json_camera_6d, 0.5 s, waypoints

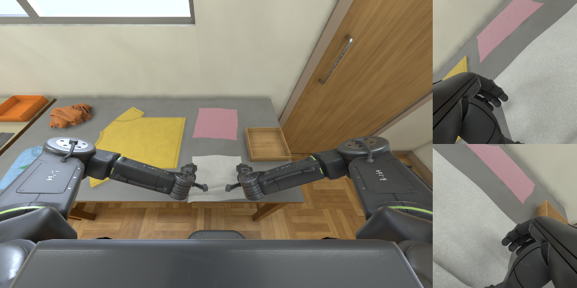R 106 154 667, 0 56 83, 0 -83 56, 60, tips 13 3 104, 17 75 106, 3 75 105, -11 76 103, -23 75 92. L -104 153 667, 0 56 83, 0 83 -56, 60, tips 13 -3 104, 18 -76 105, 3 -76 105, -11 -76 102, -23 -77 91. Base. Head 0 54. Camera 1446, 0 -58 -82
{"right": {"position": [0.106, 0.154, 0.667], "rotation": [-1.000, -0.005, 0.000, 0.004, -0.832, 0.555], "gripper": 0.060, "thumb": [0.013, 0.003, 0.104], "index": [0.017, 0.075, 0.106], "middle": [0.003, 0.075, 0.105], "ring": [-0.011, 0.076, 0.103], "little": [-0.023, 0.075, 0.092]}, "left": {"position": [-0.104, 0.153, 0.667], "rotation": [1.000, 0.002, 0.000, -0.001, 0.830, -0.558], "gripper": 0.060, "thumb": [0.013, -0.003, 0.104], "index": [0.018, -0.076, 0.105], "middle": [0.003, -0.076, 0.105], "ring": [-0.011, -0.076, 0.102], "little": [-0.023, -0.077, 0.091]}, "base": [0.000, 0.000, 0.000], "head": [0.001, 0.950]}

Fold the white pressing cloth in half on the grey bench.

{"right": {"position": [0.106, 0.145, 0.673], "rotation": [-1.000, -0.005, -0.001, 0.004, -0.832, 0.555], "gripper": 0.060, "thumb": [0.013, 0.004, 0.104], "index": [0.017, 0.076, 0.105], "middle": [0.003, 0.075, 0.105], "ring": [-0.011, 0.075, 0.103], "little": [-0.024, 0.077, 0.091]}, "left": {"position": [-0.104, 0.145, 0.673], "rotation": [1.000, 0.001, 0.001, -0.001, 0.830, -0.557], "gripper": 0.059, "thumb": [0.013, -0.004, 0.104], "index": [0.018, -0.075, 0.105], "middle": [0.003, -0.075, 0.105], "ring": [-0.011, -0.076, 0.102], "little": [-0.023, -0.077, 0.091]}, "base": [0.000, 0.000, 0.000], "head": [0.001, 0.950]}
